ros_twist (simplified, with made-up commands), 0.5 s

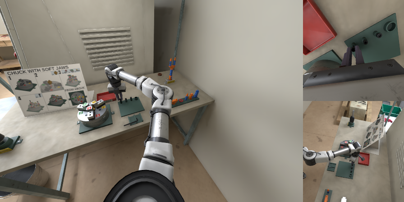R 854 126 55, 1 0 -100, -6 -100 0, 12. Base. Camera 253 -13 546, 73 -12 -67, -16 -99 0

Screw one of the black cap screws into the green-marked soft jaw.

twist: {linear: {x: -0.027, y: 0.065, z: 0.144}, angular: {x: 0.00, y: 0.00, z: 0.28}}
gripper: {position: 0.000}
cmd_vel: {linear: {x: 0.000, y: 0.000}, angular: {z: 0.000}}
